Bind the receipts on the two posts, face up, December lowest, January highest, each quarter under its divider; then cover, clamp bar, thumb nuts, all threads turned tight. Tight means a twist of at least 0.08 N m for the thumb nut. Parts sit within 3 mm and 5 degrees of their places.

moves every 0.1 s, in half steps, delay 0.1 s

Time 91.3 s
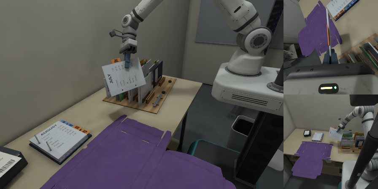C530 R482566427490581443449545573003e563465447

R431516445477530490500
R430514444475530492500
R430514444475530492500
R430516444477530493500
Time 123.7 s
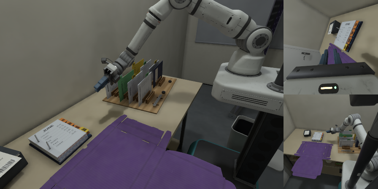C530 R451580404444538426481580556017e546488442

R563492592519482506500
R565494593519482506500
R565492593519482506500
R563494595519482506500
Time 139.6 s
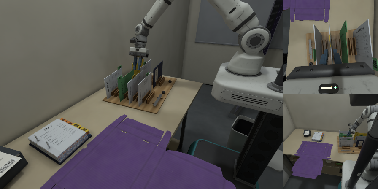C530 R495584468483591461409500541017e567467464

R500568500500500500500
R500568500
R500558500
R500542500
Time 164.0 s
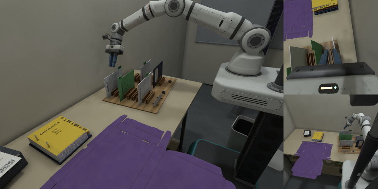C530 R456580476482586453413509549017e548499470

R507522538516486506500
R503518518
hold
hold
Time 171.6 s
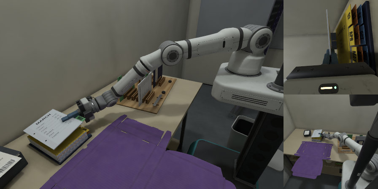C530 R414607377420513441506599513003e536545421

R500510500
R500510500
hold
hold
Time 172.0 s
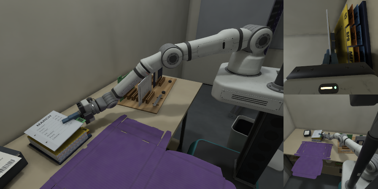C530 R414609377420513441506599513003e536549421

hold
hold
hold
R500510500505500497500
R500518497511500494514
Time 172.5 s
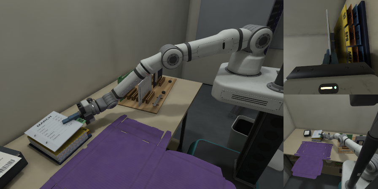C530 R414610377420513441507599513003e536549421

R500514497510500495500
hold
R502500501501500498500
R506500502
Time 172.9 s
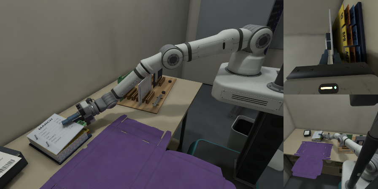C530 R414613376421518442509598518017e536549421

R531500511
R563500523
R589496532
R597496534
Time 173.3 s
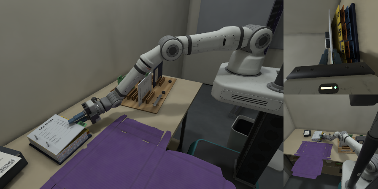C530 R422613380421519442510598518017e535539422

R578496526
R551488515502498501500
R523464504509490502500
R508436499516482506500
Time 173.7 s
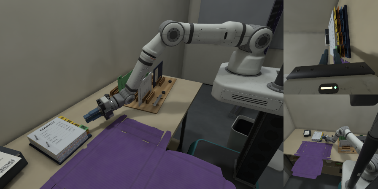C530 R436611384421519442509598519017e535524424

R506416500523478507500
R510414504527474508500
R522424517529472509500
R536444534529472509500
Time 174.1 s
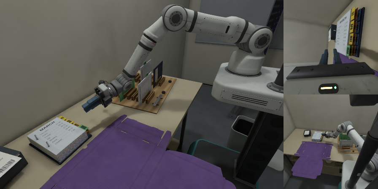C530 R438594385430525433499593536017e538509427

R553466552529472509500
R565482562527472508500
R570490569527472508500
R570492569529472509500
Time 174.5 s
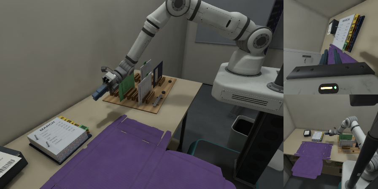C530 R449588396442535427485584553017e542496436

R568492568529472509500
R565494565527474508500
R564494564527474508500
R564494564529472509500
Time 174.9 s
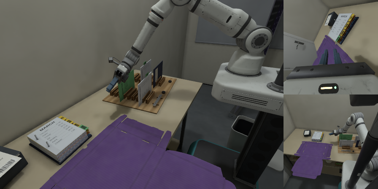C530 R463586410453546425468570564017e547486445

R562492562529472509500
R562494562529472509500
R560494563529472507500
R558494561529472507500
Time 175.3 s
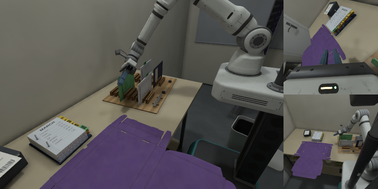C530 R476585423463558428450554568017e553478452

R557494560529472509500
R557496560529472509500
R555494559529474509500
R555494559529474509500
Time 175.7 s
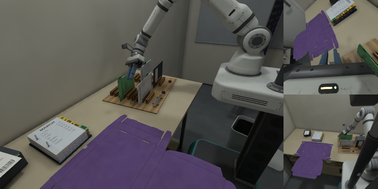C530 R487583436473570434434536566017e560471457

R554494560530474508500
R552494559529472507500
R552494559529472507500
R552494559529474509500
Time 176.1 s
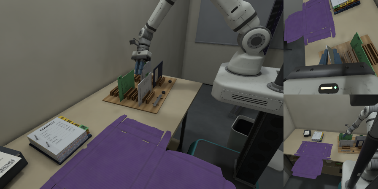C530 R498582448479581445420519557017e567464459

R549496556527474508500
R545500549526476507500
R531510538522480506500
R522518524514486505500
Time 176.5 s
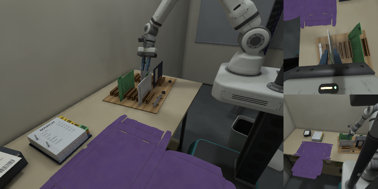C530 R508581459483589458410504544017e574459460

R511516512509492502500
hold
hold
hold
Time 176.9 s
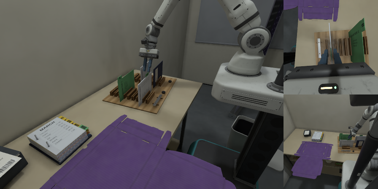C530 R510584461483591461408500540017e574459461

R500524500
R500550500
R500568500
R499568502
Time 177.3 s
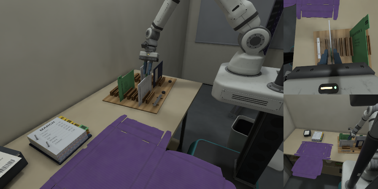C530 R510591461483591461408500540017e572461462

R500558500
R500544500
R500522500
hold
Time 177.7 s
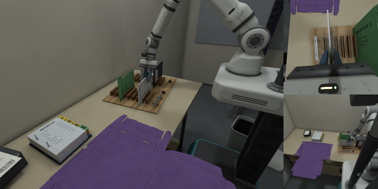C530 R510602461483591461408500540017e565469465

hold
R500500500500500500483
hold
hold
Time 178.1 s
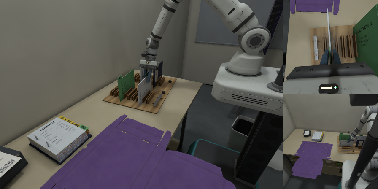C530 R510602462483591461408500540009e565469465

hold
hold
hold
R501494498
R501468498
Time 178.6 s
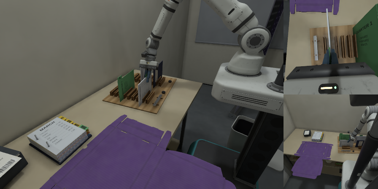C530 R510602462483591461408500540003e565469465

R500438497500502500500
R495412493497504497500
R486406485495508493500
R467428468493516486500
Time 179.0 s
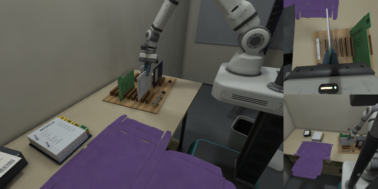C530 R509588461483591461409501542003e570463462

R450462454489524482500
R441492443486528480500
R439506442484530478500
R441510443485530481500
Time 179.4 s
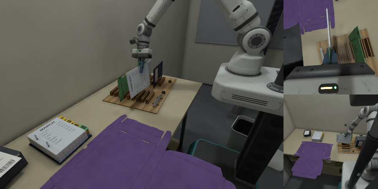C530 R499582451489589457419517556003e569462457

R441512443483530483500
R441512443480530483500
R441512443480528483500
R441510443479528484500
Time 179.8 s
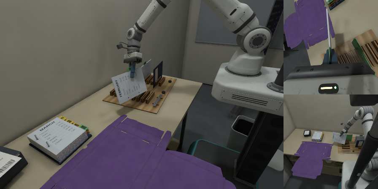C530 R487584439491585449436535569003e560470453

R441508443479530487500
R441508443479530487500
R439510445478530489500
R438510443475530489500
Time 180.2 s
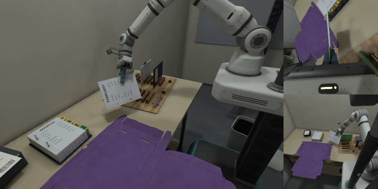C530 R474586427488578439456550574003e552479450

R439508445475530489500
R439506445475528492500
R438508446476530495500
R437508448476530495500
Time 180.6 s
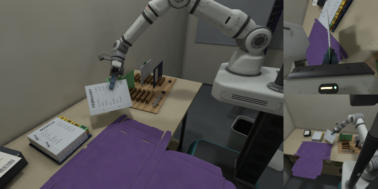C530 R462589415480568430476566571003e546489447

R435508446476530495500
R437506445474530496500
R437508445474530499500
R437506448473530500500
